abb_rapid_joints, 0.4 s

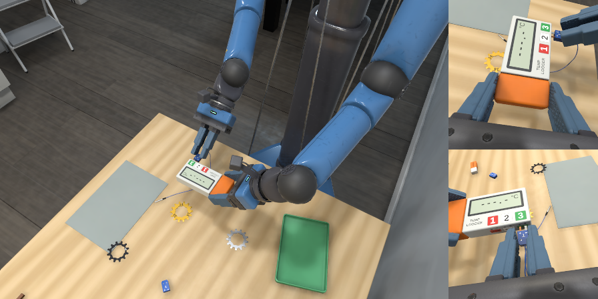R joints -21 -23 107 -28 -35 -145, 450 -139 126, 80 2 -59, 2 -100 0, 15. L joints -11 13 73 47 -78 96, 508 -33 121, 2 -73 -68, -100 -2 0, 65. Torso joints 832. Base. Camera 865 182 820, -52 -31 -79, -52 85 1
T_ROB_R: MoveAbsJ [-20.9,-23.1,107.2,-27.9,-35.4,-144.7], vmax, fine, tool0;
T_ROB_R: g_MoveTo 14.8;
T_ROB_L: MoveAbsJ [-11.3,13.1,73.1,47.0,-78.2,95.6], vmax, fine, tool0;
T_ROB_L: g_MoveTo 65.5;
Set_torso [832.4];
Set_base [0.0,0.0,0.0];

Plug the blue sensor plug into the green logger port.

T_ROB_R: MoveAbsJ [-20.1,-21.5,105.6,-27.7,-34.5,-145.5], vmax, fine, tool0;
T_ROB_R: g_MoveTo 0.0;
T_ROB_L: MoveAbsJ [-11.0,14.3,71.3,47.7,-80.9,93.0], vmax, fine, tool0;
T_ROB_L: g_MoveTo 55.8;
Set_base [-0.1,-0.2,0.0];
